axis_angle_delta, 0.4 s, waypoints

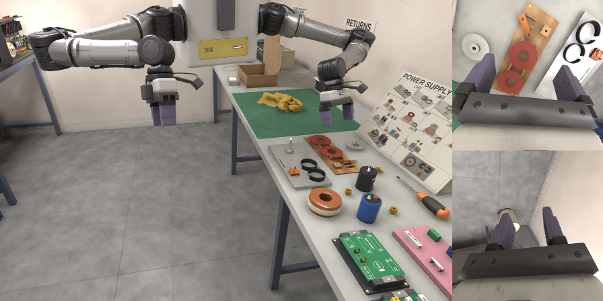R 485 -328 1110, 40 -9 -91, 90 23 37, 46. L 468 282 1001, 40 4 -91, 10 -99 0, 94. Base. Camera 1167 -435 1429, -79 32 -52, 38 92 0

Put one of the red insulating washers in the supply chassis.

right position: 0.0 0.0 0.0; rotation: -0.16 -0.06 0.99 0.1
left position: 0.3 0.2 -9.8; rotation: -0.04 0.27 0.96 0.5
base: 0.0 0.0 0.0
